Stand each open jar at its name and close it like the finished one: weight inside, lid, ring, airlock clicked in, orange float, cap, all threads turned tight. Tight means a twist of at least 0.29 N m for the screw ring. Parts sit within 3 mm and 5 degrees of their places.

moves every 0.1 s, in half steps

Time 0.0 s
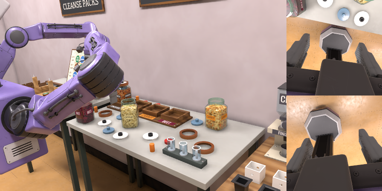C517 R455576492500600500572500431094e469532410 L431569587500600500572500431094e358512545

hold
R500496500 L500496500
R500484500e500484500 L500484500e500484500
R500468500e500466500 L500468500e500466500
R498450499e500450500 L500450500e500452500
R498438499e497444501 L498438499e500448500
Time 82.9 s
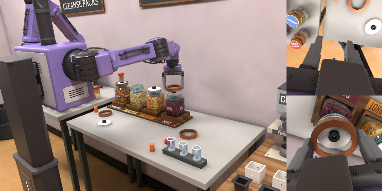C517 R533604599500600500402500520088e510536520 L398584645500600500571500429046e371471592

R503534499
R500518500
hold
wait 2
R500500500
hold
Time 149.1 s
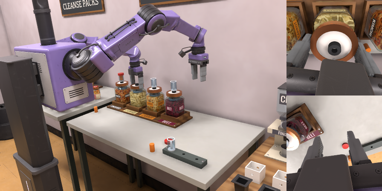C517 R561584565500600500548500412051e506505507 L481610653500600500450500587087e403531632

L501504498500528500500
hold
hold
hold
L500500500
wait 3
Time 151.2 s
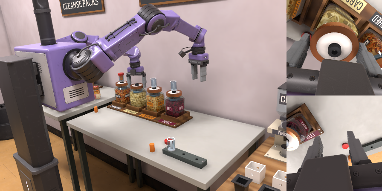C517 R561584565500600500548500412051e506505507 L480611653500600500405500532094e404528630

L500498500500378500500
L500500500500378500500
L500500500500378500500
L500500500500378500500
L500498500500378500500
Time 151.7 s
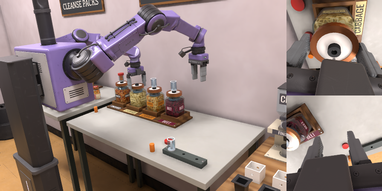C517 R561584565500600500548500412051e506505507 L481611653500600500419500441094e407525627

L500500500498394499488
L500498500500434500500
L500500500500472500500
hold
L500500500500516500493
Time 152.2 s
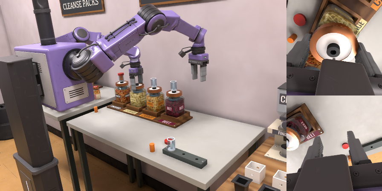C517 R561584565500600500548500412051e506505507 L481611653500600500456501410088e408523625

L500500500500554500500
L500500500500592500500
L500500500500614500500
L500500500500622500500e487520521
L499500502499622502500
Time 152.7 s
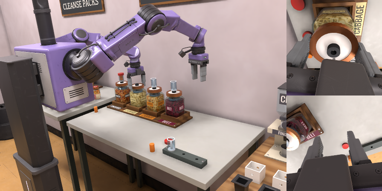C517 R561584565500600500548500412051e506505507 L481611653500600501410501456088e406525628

L500500500499622502500
L500500500499622502500
L500500500500622500500
L500500500500622500500
L500500500499622502500e491524511
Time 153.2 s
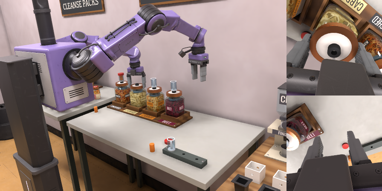C517 R561584565500600500548500412051e506505507 L480611653501600500408500539088e404529631

L500500500499622502500
L500500500499620502500
L500500500500620500500
L502500501500606500500
L502500501500568500500
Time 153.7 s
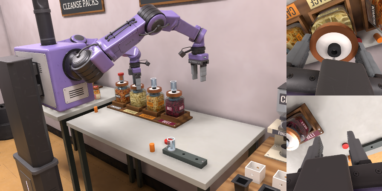C517 R561584565500600500548500412051e506505507 L480611653500600500484500599088e402533633

hold
hold
hold
L497500501500508500510
hold
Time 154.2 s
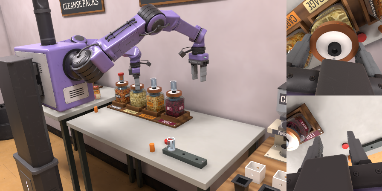C517 R562584565500600500548500412051e506505507 L481611653500600500495500600094e402534633

hold
hold
L501498498
L501478498
L498452499
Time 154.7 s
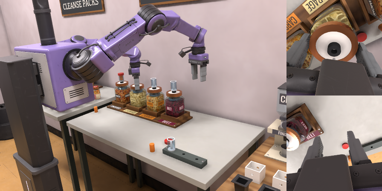C517 R562584565500600500548500412051e506505507 L481610653500600500498500600094e402533633

L488426497500484500500e476458510
L473418491500464500500e463446515
L452434486500434500500
L432462482500406500460
L416494483500388500460
